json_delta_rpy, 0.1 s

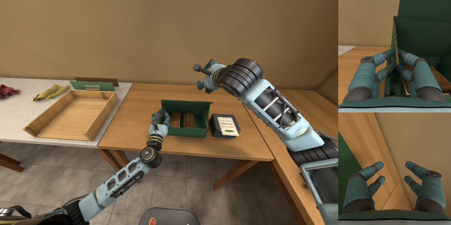R 586 -117 297, 89 10 -45, 45 -34 83, 44, tips 19 -30 131, 19 30 131, -19 30 131, -19 -30 131. L 532 70 114, 99 -8 6, -9 -99 6, 0, tips 19 7 131, 19 -7 130, -19 -7 131, -19 7 131. Base. Head 4 45. Camera 134 6 527, 70 6 -71, 8 -100 0

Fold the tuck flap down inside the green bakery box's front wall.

{"right": {"position": {"x": -7.9, "y": 13.6, "z": -2.0}, "rotation": {"roll": -2.4, "pitch": 2.4, "yaw": 1.1}}}
